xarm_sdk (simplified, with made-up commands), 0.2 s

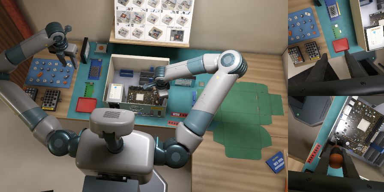R 442 -159 1026, -1 0 -100, 95 32 -1, 29. L 501 318 1218, 0 0 -100, -12 -99 0, 50. Base. Camera -240 -151 2401, 45 5 -89, 9 -100 -1
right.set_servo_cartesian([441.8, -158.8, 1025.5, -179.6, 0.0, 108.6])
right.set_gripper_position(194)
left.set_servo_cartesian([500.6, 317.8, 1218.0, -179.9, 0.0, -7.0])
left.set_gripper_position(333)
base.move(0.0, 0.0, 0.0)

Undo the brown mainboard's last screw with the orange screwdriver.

right.set_servo_cartesian([442.0, -159.4, 1016.8, -179.6, 0.0, 103.6])
right.set_gripper_position(134)
left.set_servo_cartesian([500.3, 317.8, 1217.8, -179.9, 0.0, -7.0])
base.move(-0.1, 0.0, 0.0)
